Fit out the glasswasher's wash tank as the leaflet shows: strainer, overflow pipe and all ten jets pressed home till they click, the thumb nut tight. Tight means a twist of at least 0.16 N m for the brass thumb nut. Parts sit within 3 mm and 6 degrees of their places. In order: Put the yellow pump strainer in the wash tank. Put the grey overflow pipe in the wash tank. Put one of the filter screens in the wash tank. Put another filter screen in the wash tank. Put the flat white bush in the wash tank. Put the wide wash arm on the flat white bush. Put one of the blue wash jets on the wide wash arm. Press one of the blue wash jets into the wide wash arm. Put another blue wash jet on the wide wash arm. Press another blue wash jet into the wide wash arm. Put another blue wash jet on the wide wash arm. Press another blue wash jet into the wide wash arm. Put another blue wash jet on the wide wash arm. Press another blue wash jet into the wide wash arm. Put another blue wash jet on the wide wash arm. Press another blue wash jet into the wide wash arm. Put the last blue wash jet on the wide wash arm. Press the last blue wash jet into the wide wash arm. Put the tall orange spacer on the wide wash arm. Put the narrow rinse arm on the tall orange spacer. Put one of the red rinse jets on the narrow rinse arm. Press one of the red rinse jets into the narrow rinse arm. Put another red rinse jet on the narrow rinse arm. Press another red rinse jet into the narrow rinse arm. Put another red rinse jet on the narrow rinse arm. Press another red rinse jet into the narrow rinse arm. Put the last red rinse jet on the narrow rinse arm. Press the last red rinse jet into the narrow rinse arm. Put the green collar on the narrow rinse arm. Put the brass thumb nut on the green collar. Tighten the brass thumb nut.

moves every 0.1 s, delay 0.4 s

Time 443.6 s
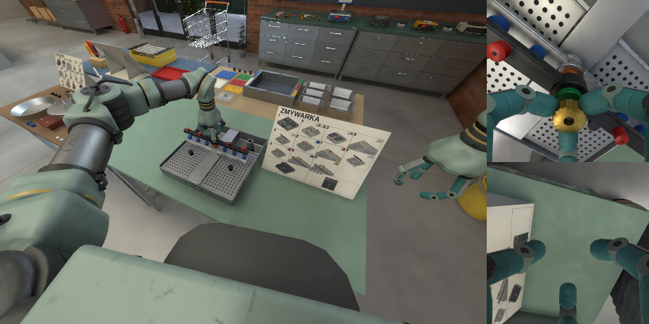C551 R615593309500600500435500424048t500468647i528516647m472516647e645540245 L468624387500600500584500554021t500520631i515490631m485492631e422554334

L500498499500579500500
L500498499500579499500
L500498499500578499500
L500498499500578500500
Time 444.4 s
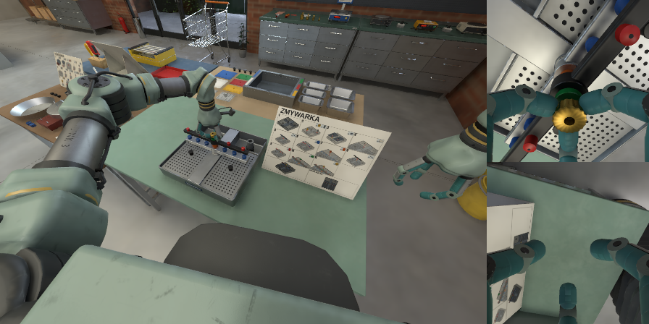C551 R615593309500600500435500424048t500468647i528516647m472516647e645540245 L468624387501600500548500413021t500520631i515490631m485492631e423550334

Lt500503500i502499500m498499500
Lt500504499i503499499m497498499
Lt500505500i505498500m496497500
Lt500503500i505498500m496496500
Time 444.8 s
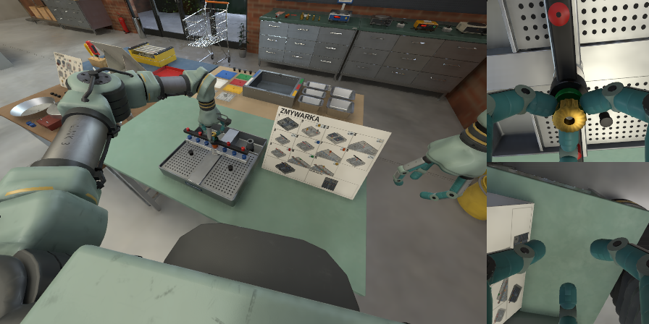C551 R615593309500600500435500424048t500468647i528516647m472516647e645540245 L469624387500600500491500400023t500521632i515489632m483491632e423548334

Lt500501501i504499501m497498501
Lt500500501m498499501
L498499499500488500500t500500501i502500501
L498499499500466500500
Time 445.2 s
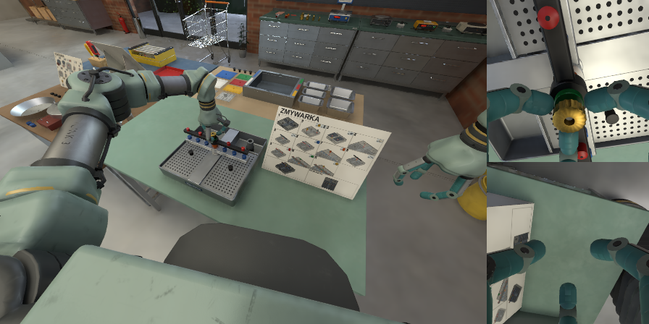C551 R615593309500600500434500424048t500468647i528516647m472516647e645540245 L469624387500600500487500401033t500526631i520487631m479488632e424548334

L498498499500444500500
L498498499500430500500
L498499499500424500500
L498499498500422500500e499512500
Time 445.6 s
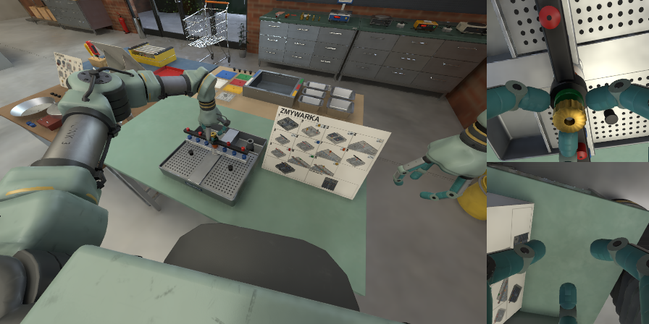C551 R615593309500600500435500424048t500468647i528516647m472516647e645540245 L469624387500600500504500400036t500526633i522487632m478487632e424548334

L498499498500421500500
L499499498500421500500
L499499498500421500500
L499499498500421500500
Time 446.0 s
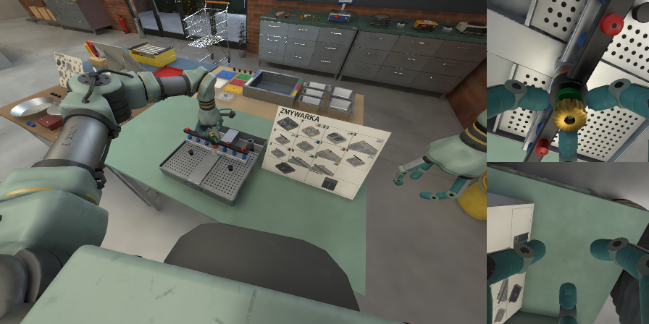C551 R615593309500600500435500424048t500468647i528516647m472516647e645540245 L468624387500600500565500424036t500526633i522487632m478487632e423550334

L499499498500421500500
L499499497500420500500
L499499497500420500500
L499498498500420500500
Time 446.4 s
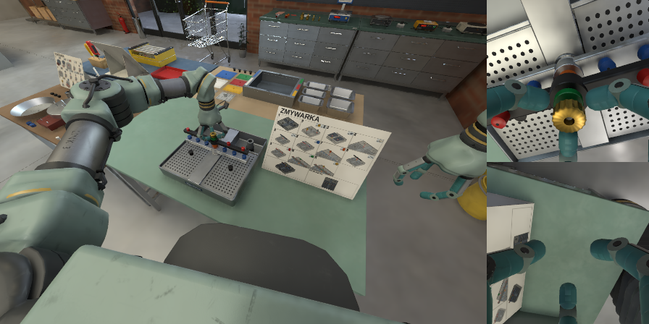C551 R615593309500600500435500424048t500468647i528516647m472516647e645540245 L468624387500600500600500507036t500526633i522487632m478487632e422553334

L500499498500421500500
L500499498500421500500
L500499499500421500500
L500499499500421500500
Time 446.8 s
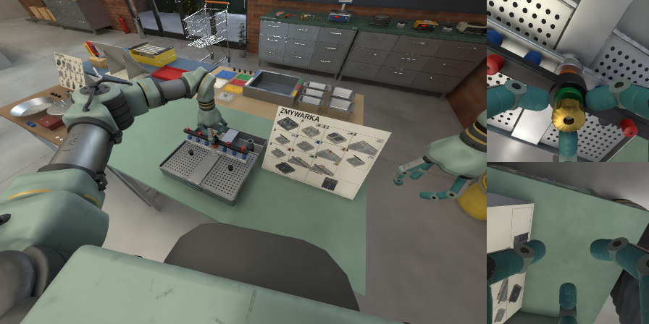C551 R615593309500600500435500424048t500468647i528516647m472516647e645540245 L468624387500600500562500578036t500526633i522487632m478487632e421555334

L500499499500421500500
L500499499500421500500e505515500
L500499499499421500500
L499499499499421500500
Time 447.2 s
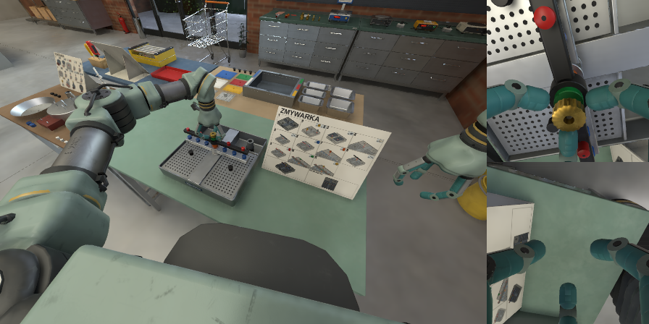C551 R615593309500600500435500424048t500468647i528516647m472516647e645540245 L469624387500600500485500599036t500526633i522487632m478487632e421558334

L499499499500421500500
L499499499500421500500
L499499499500421500500
L499499499500420500500
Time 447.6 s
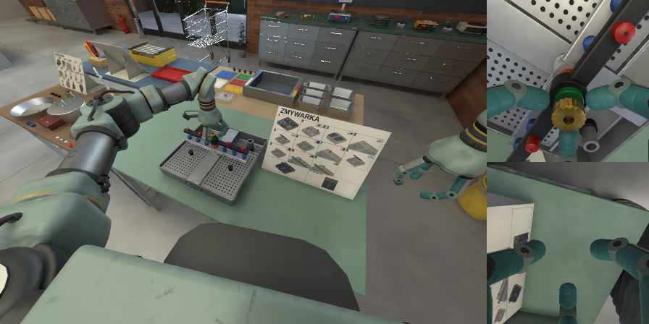C551 R615593309500600500435500424048t500468647i528516647m472516647e645540245 L469624387500600500424500565036t500526633i522487632m478487632e422562333

L499499500500420500500
L499499500500420500500
L499498500500434500500t500491500i493504500m507504500
L499499499t500498500i498501500m502501500
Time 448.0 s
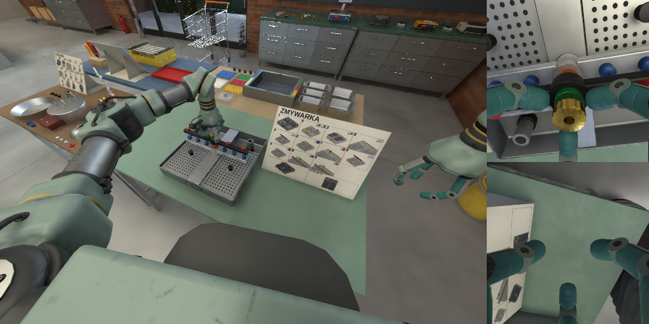C551 R615593309500600500435500424048t500468647i528516647m472516647e645540245 L469624387500600500403500478036t500526633i522487632m478487632e422566333

L499498498500493500500t500496498i494504497m506503497
L499499498500529500500t500502500i496503500m505502500
L500499498500555500500t500501500m504502501
L499499498500570500500i500500501m498499501e501491502
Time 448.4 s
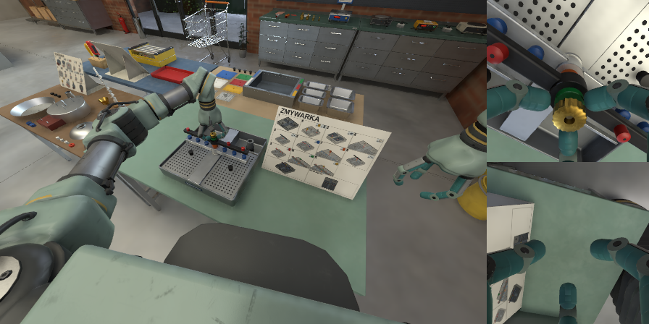C551 R615593309500600500435500424048t500468647i528516647m472516647e645540245 L469624387500600500434500425028t500522633i519489633m481489633e423570333

L499499498500576500500t500496498i496502497m504502497
L499499498500578499500t500492496i491505493m509505493
L499498498500578499500t500489494i488508490m514507490
L498498498500578499500t500491495i489508492m512507492
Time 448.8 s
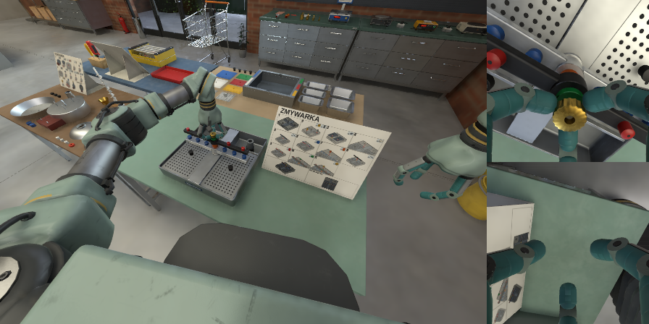C551 R615593309500600500435500424048t500468647i528516647m472516647e645540245 L469624387500600500410500455025t500523633i516490633m483491633e423567333

L498498498501578500500t500490495i488509492m513507492
L498497498501579500500t500490495
L498497499501579500500i489509492m512507492
L498498499500579500500
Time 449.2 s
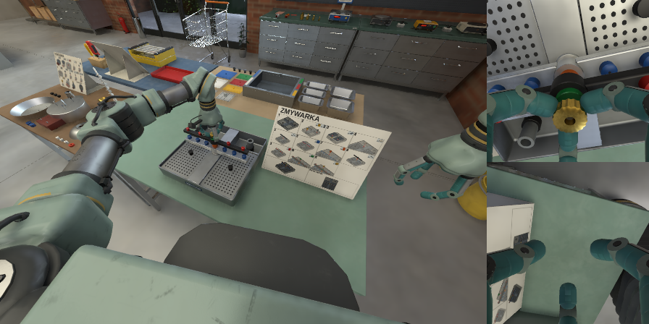C551 R615593309500600500435500424048t500468647i528516647m472516647e645540245 L469624387500600499406500534021t500521631i514490631m485491631e422564333

L498498499500578500500
L498498499500578500500
L498498499500578499500
L498498500500579499500
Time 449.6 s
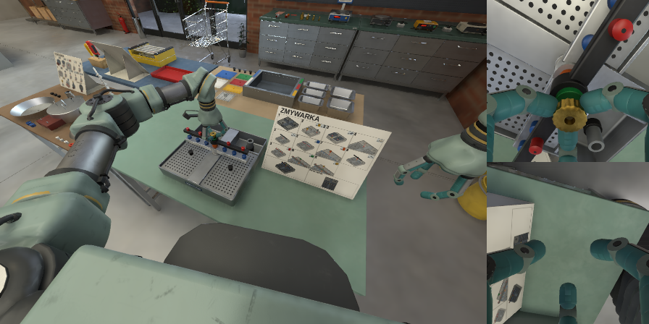C551 R615593309500600500435500424048t500468647i528516647m472516647e645540245 L469624386500600500461500592021t500520632i514490631m485491631e421560334

L498498500500579499500
L498498500500579500500
L499498500501579500500
L499498500501579500500
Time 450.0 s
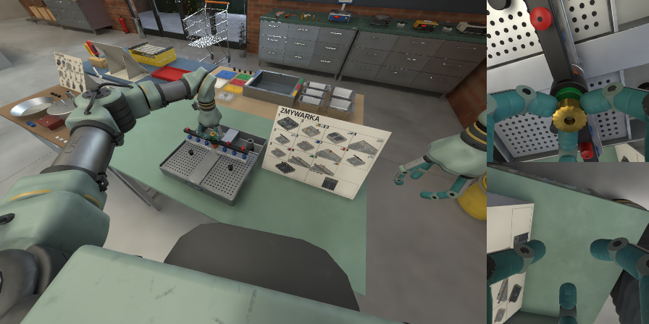C551 R615593309500600500435500424048t500468647i528516647m472516647e645540245 L469624386500600500540500592021t500520632i514490631m485491631e421556334

L499498500500579500500
L500498500500579500500
L500498500500578500500t500490494i490510492
L500498500500578500500
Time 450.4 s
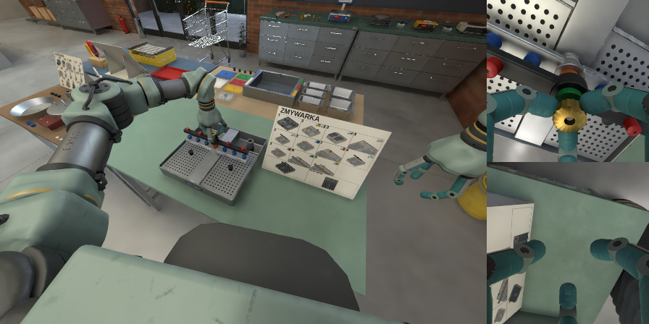C551 R615593309500600500435500424048t500468647i528516647m472516647e645540245 L468624387500600500594500533021t500520632i514490631m485491631e422553334

L500498499500578500500
L500498499500579500500
L501498499500579500500
L501498499500579500500
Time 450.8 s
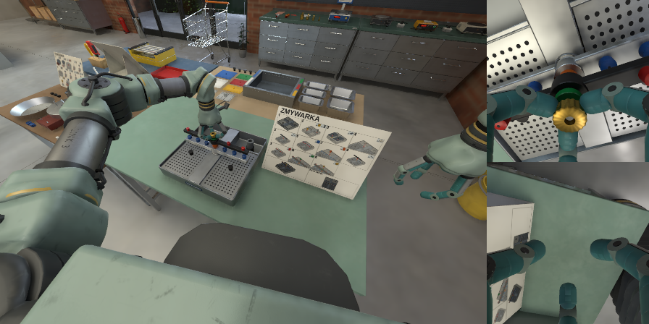C551 R615593309500600500435500424048t500468647i528516647m472516647e645540245 L468624387500600500589500454021t500520632i514490631m485491631e422550334

L500498498500568500500t500495497i494506496m506504496
L500498498500548500500t500501500i499500500m501500500
L500498498500527500500t500501500i501499500m499499500
Lt500502500i502499500m498499500
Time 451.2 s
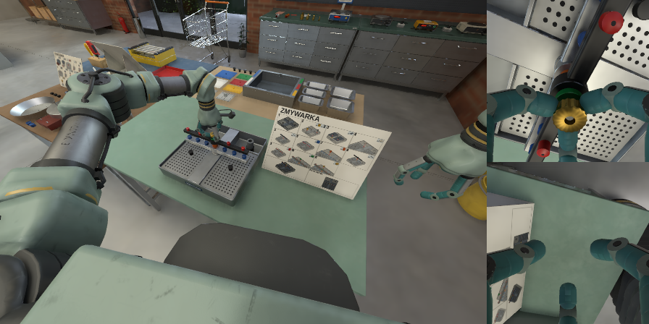C551 R615593309500600500435500424048t500468647i528516647m472516647e645540245 L468624387500600500527500404021t500520632i514490631m485491631e423548334

Lt500503499i503499499m497498499
Lt500505501i506498500m495497500
Lt500503500i506498500m495497500
Li505499501
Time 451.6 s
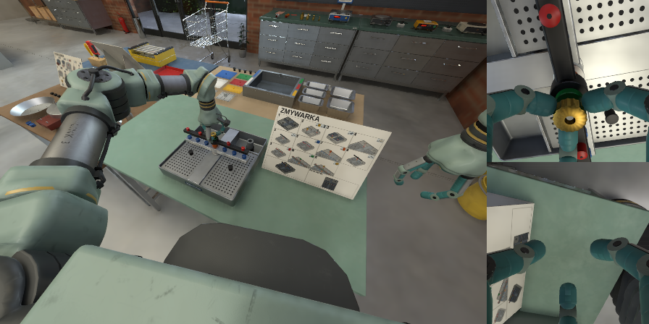C551 R615593309500600500435500424048t500468647i528516647m472516647e645540245 L469624387500600500485500401026t500523632i516489632m482490632e424547334

hold
L498499499500488500500e502507501
L498499499500466500500
L498499498500444500500
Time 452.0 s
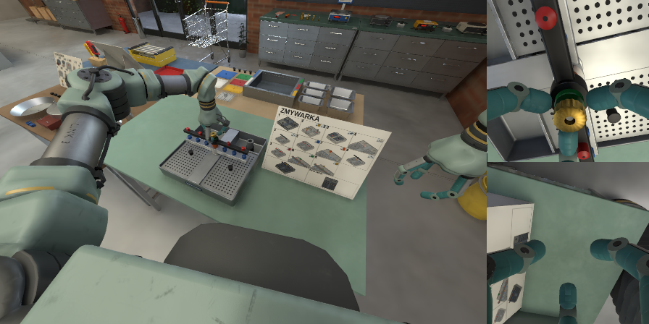C551 R615593309500600500434500424048t500468647i528516647m472516647e645540245 L469623387500600500485500401035t500526632i521487632m478488632e424547335

L498499498500429500500
L498499498500423500500
L498499498500421500500
L499498498500421500500
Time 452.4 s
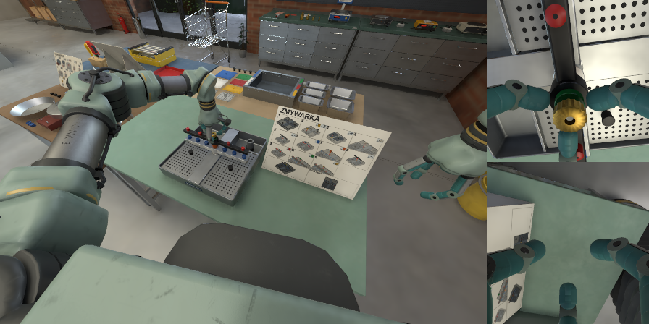C551 R615593309500600500435500424048t500468647i528516647m472516647e645540245 L469624387500600500510500400036t500526632i522487632m477487632e423549334

L499498498500421500500
L499499498500421500500
L499499498500420500500
L499499498500420500500
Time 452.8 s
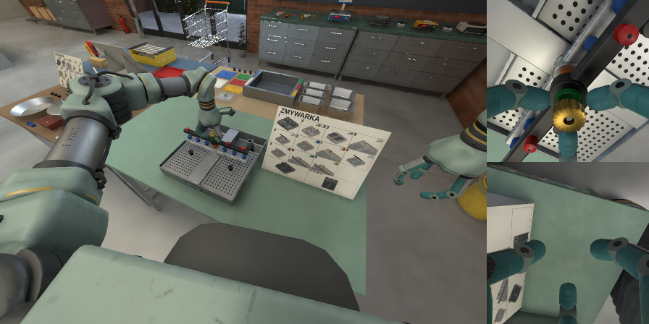C551 R615593309500600500435500424048t500468647i528516647m472516647e645540245 L468624387500600500584500446036t500526632i522487632m477487632e423551334

L499499498500420500500
L499499498500421500500
L499499498500421500500
L499499498500421500500e503514501
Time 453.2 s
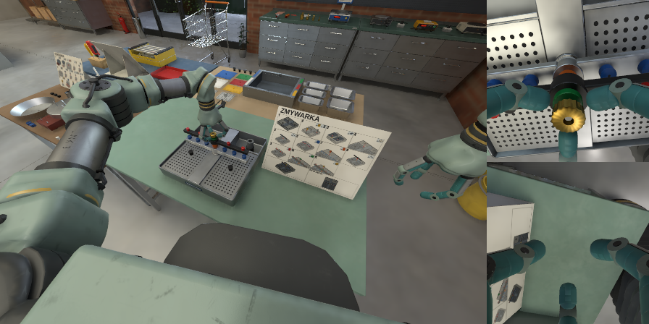C551 R615593309500600500435500424048t500468647i528516647m472516647e645540245 L468624387500600500599500516036t500526632i522487632m477487632e422553334

L499499499500420500500
L500499498500420500500
L500499499500420500500
L500499499500421500500
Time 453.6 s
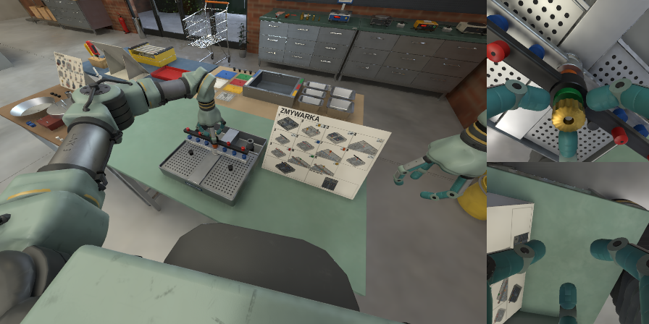C551 R615593309500600500435500424048t500468647i528516647m472516647e645540245 L468624387501600500556500583036t500526632i522487632m477487632e421555334

L500499499500421500500
L500499499500421500500
L500498499500420500500
L499499499499420500500
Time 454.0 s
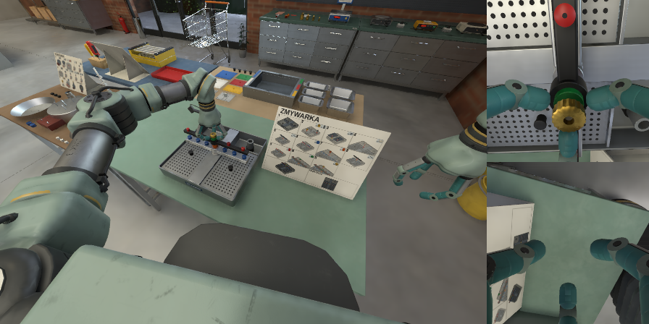C551 R615594309500600500435500424048t500468647i528516647m472516647e645540245 L469624387500600500476500597036t500526632i522487632m477487632e421560333

L499498499499420500500
L499499499500420500500
L499499499500421500500
L499499500500421500500
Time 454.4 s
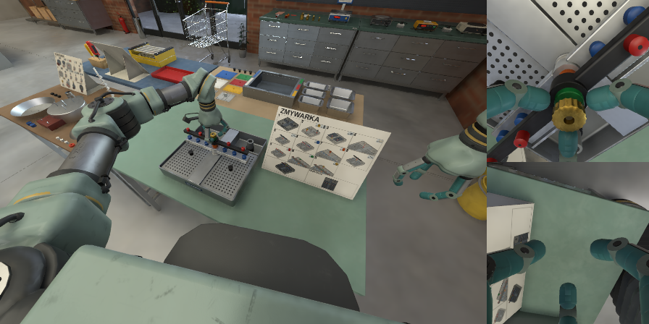C551 R615594309500600500435500424048t500468647i528516647m472516647e645540245 L469624387500600500412500548036t500526632i522487632m477487632e422563333

L499499500500421500500e508518499
L499499500500434500500t500491500i493504500m507504500
Lt500488500i490506500m510506500
L499499498500492500500m510505500
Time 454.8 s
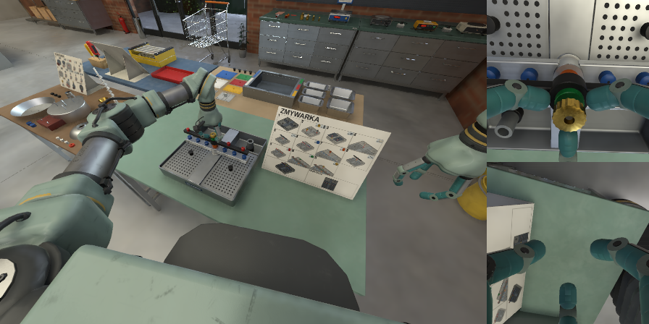C551 R615594309500600500435500424048t500468647i528516647m472516647e645540245 L469624387500600500405500468036t500526632i522487632m477487632e422567333

L499498498500528500500t500500499i499501498m501500498
L500499499500555500500t500497495i494503493m505503494
L500499499500570500500t500493493i490507489m510506490
L499499499500576499500i490507492
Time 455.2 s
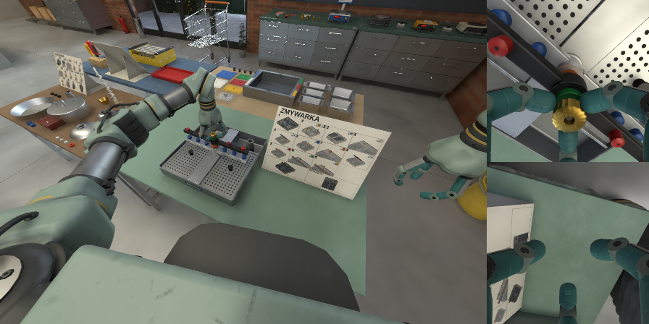C551 R615593309500600500434500424048t500468647i528516647m472516647e645540245 L469624387500600500436500423023t500519633i517490634m484491633e423570333

L499497498501578499500t500490495i489507493m512506493
L499497498501579499500t500490496i489507494m511505494
L499497498501579500500t500491496
L499497498500579500500
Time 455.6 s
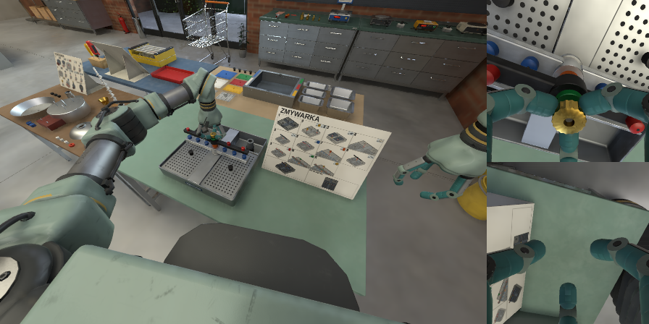C551 R615593309500600500435500424048t500468647i528516647m472516647e645540245 L469624387500600500403500474021t500519631i515491630m484492630e423567333

L499498498500578500500t500491495m512506493
L499498499500578500500
L499498499500578500500
L499498498501579500500
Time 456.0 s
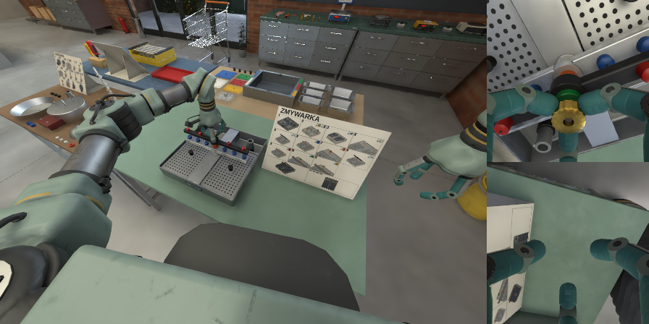C551 R615593309500600500435500424048t500468647i528516647m472516647e645540245 L469624387500600500421500561021t500519631i515491631m484491631e422563333

L499498498501579500500
L499498498500579500500
L499498499500579500500
L499498499500578500500
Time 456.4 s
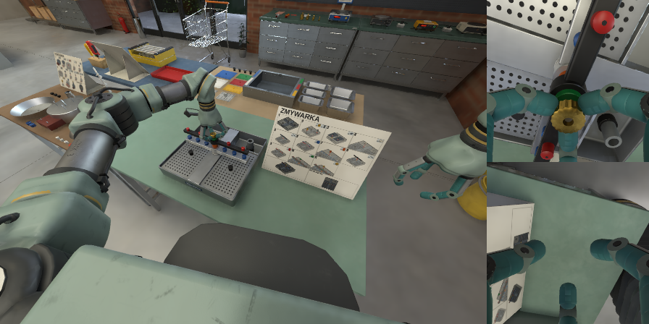C551 R615593309500600500435500424048t500468647i528516647m472516647e645540245 L469624387500600500480500598021t500519631i515491631m484491631e422559334

L499498499500578500500
L499498499500578500500
L499498499500579500500
L499498499500579499500i489508492e504495502
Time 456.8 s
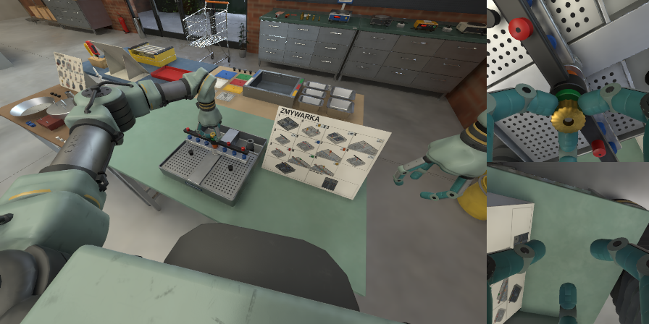C551 R615593309500600500435500424048t500468647i528516647m472516647e645540245 L469624387500600500566500575021t500518631i515491631m484491631e422555334

L499498499500579499500
L499498499500579499500
L499498499501579500500
L499498499501579500500
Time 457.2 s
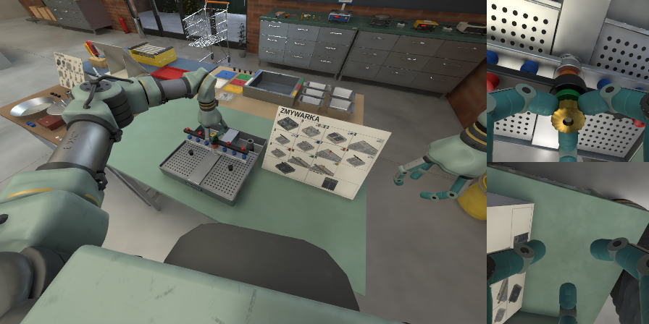C551 R615593309500600500435500424048t500468647i528516647m472516647e645540245 L468624387500600500599500514021t500518631i515491631m484491631e422552334

L499498499501579500500
L499498499500578500500
L499498499500578500500
L499498499500567500500t500495497i494505496m506504496
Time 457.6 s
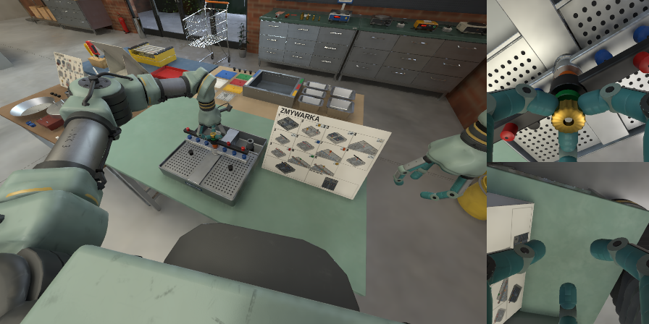C551 R615593309500600500434500424048t500468647i528516647m472516647e645540245 L468624387500600500577500437021t500519632i515491631m484491631e422550334

L499498499500548500500t500499500i499500500m501500500
L499498499500527500500t500502500i501499500m499499500
Lt500503500i502499500m498498500
Lt500504499i503499499m497498499
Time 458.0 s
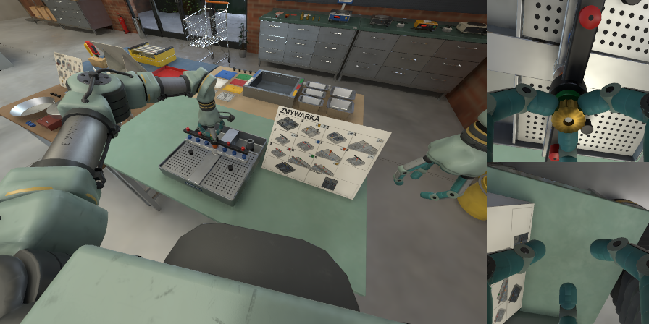C551 R615593309500600500435500424048t500468647i528516647m472516647e645540245 L469624387500600500501500400021t500519632i516491632m484491632e423548334

L499499499t500505500i505498500m496497500
hold
Lm497498501
hold
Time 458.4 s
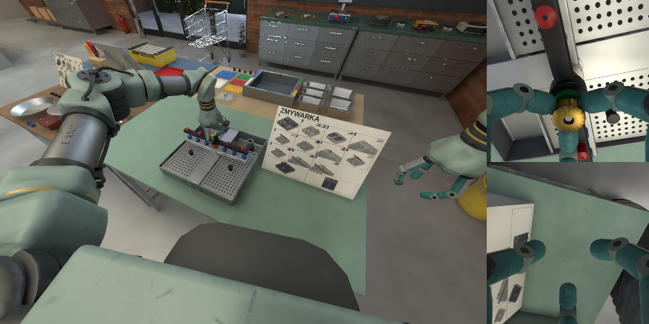C551 R615593309500600500435500424048t500468647i528516647m472516647e645540245 L469624387500600500485500401027t500522632i518489632m482490632e424548334

L499499498500488500500
L499499498500466500500
L499499498500444500500
L499499499500430500500
L499499499500424500500
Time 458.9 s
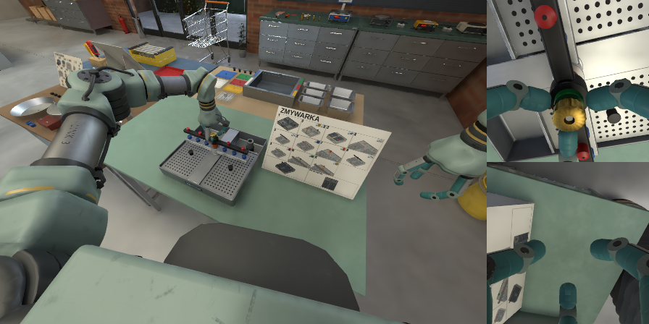C551 R615593309500600500435500424048t500468647i528516647m472516647e645540245 L469624387500600500485500401035t500526632i522488632m478487632e424548334

L499498499500421500500e500512500
L498499498500421500500
L498499498500420500500
L498499498500421500500
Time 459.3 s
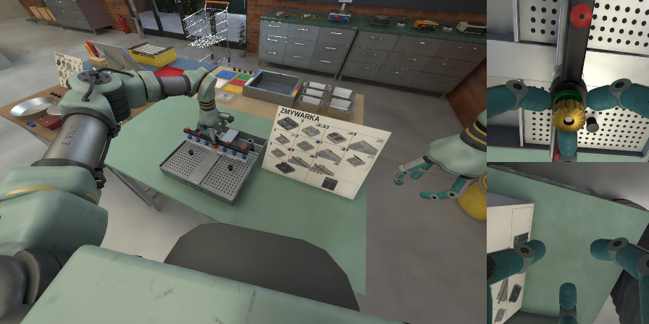C551 R615593309500600500435500424048t500468647i528516647m472516647e645540245 L469624387500600500547500411036t500526632i522488632m478487632e423549334

L499499498500420500500
L499498498500420500500
L499498499500420500500
L499499498500421500500
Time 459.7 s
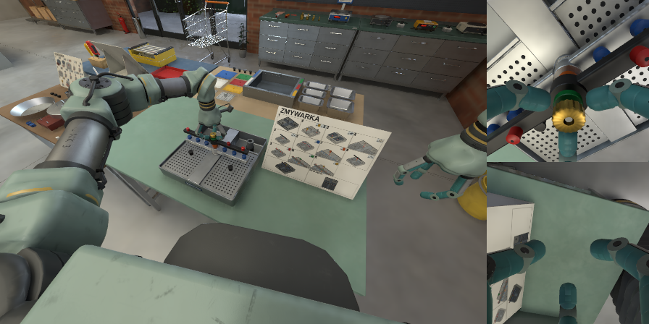C551 R615593309500600500435500424048t500468647i528516647m472516647e645540245 L468624387500600500597500474036t500526632i522488632m478487632e422552334

L499499498500421500500
L499499498500421500500
L499499498500420500500
L499499499500420500500
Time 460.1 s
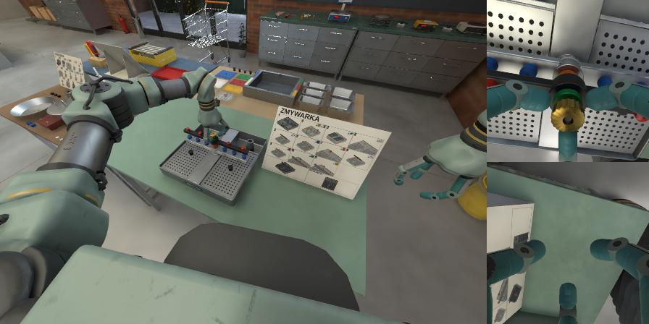C551 R615593309500600500435500424048t500468647i528516647m472516647e645540245 L469624387500600500589500545036t500526632i522488632m478487632e422554334

L499499499500420500500
L499499499500421500500
L499499499500421500500
L500498499500421500500
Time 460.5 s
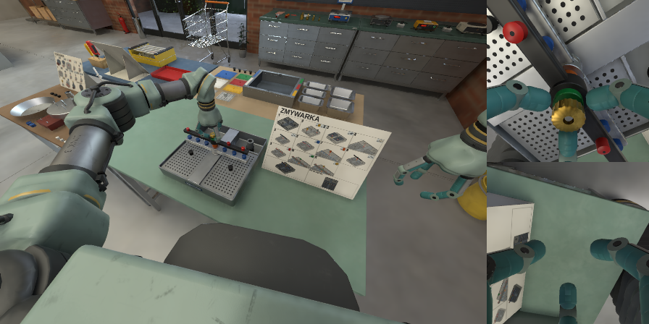C551 R615593309500600500435500424048t500468647i528516647m472516647e645540245 L469624387500600500528500596036t500526632i522488632m478487632e421557334

L500499498499420500500e506516500
L500499499500420500500
L499499499500420500500
L499499499500420500500
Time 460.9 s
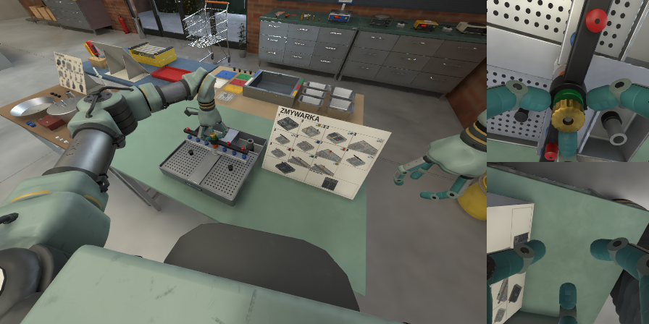C551 R615593309500600500435500424048t500468647i528516647m472516647e645540245 L468624387500600500448500585036t500526632i522488632m478487632e421560333

L499499499500421500500i501499500
L499499499500421500500
L499499499500421500500
L499499499500434500500t500491500i493504500m507504500
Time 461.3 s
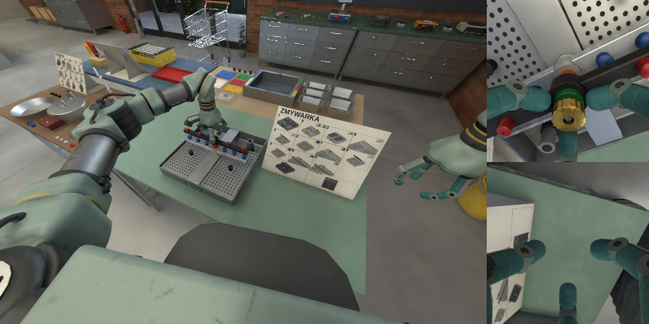C551 R615593309500600500435500424048t500468647i528516647m472516647e645540245 L469624387500600500402500519036t500526632i522488632m478487632e422565333

Lt500488500i490506500m510506500
hold
L500499499500494499500t500501499i499501498m502501498
L500499499t500497495i494504493m506504493
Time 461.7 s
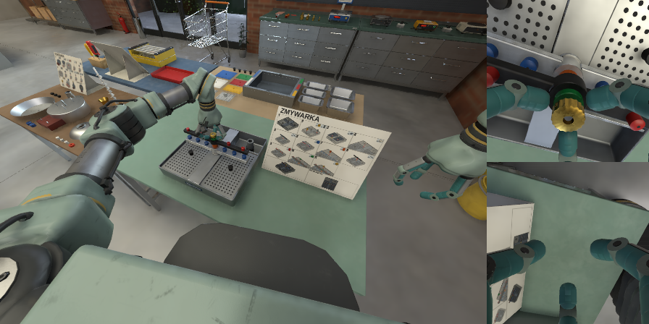C551 R615593309500600500435500424048t500468647i528516647m472516647e645540245 L469624387500600500419500441036t500526632i522487632m478487632e423569333

Lt500493493i488507489m511507489
Lt500491494
Lt500490495i487507493m513508492
hold
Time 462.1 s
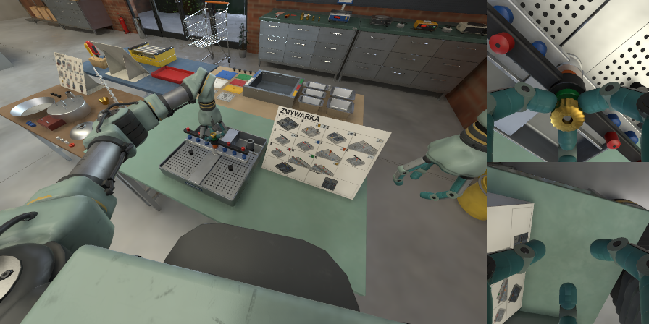C551 R615593309500600500434500424048t500468647i528516647m472516647e645540245 L469624387500600500438500422024t500520633i517490633m484490633e423570333

hold
Lt500490495i488507492
L500496499
hold
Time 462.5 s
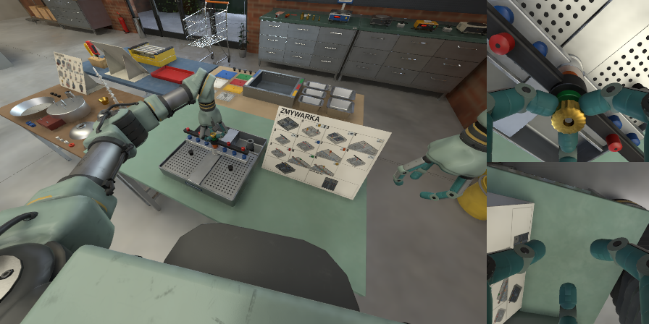C551 R615593309500600500435500424048t500468647i528516647m472516647e645540245 L469624387501600500437500422021t500519631i516491631m484491631e423570332

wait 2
L500496498501516500500
L500496498501532500500
L500496498501546500500
L500497498500552500500
L500497498500554500500
